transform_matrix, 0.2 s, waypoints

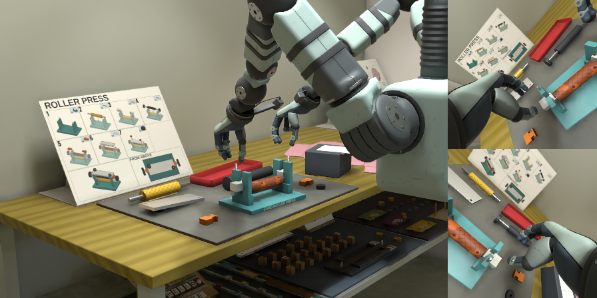R 496 -97 154, 2 13 -99, 99 -11 1, 36, tips 12 15 104, 20 64 105, 5 64 105, -8 34 55. L 500 107 148, -2 -12 -99, -99 11 1, 36, tips 13 -15 104, 20 -64 105, 6 -63 105, -8 -34 56. Base. Camera -460 1219 493, 65 -73 -22, -75 -66 -2
right matrix: 0.106 0.994 0.021 0.496 0.986 -0.108 0.126 -0.097 0.128 0.008 -0.992 0.154; gripper: 0.036; thumb: 0.012 0.015 0.104; index: 0.020 0.064 0.105; middle: 0.005 0.064 0.105; ring: -0.008 0.034 0.055
left matrix: -0.106 -0.994 -0.023 0.500 -0.987 0.109 -0.122 0.107 0.123 0.010 -0.992 0.148; gripper: 0.036; thumb: 0.013 -0.015 0.104; index: 0.020 -0.064 0.105; middle: 0.006 -0.063 0.105; ring: -0.008 -0.034 0.056
base: 0.000 0.000 0.000

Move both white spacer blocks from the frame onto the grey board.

right matrix: 0.114 0.993 0.019 0.479 0.984 -0.116 0.139 -0.091 0.140 0.003 -0.990 0.140; gripper: 0.037; middle: 0.006 0.064 0.106
left matrix: -0.108 -0.994 -0.023 0.501 -0.986 0.110 -0.126 0.098 0.128 0.009 -0.992 0.138; thumb: 0.013 -0.016 0.104; index: 0.020 -0.063 0.105
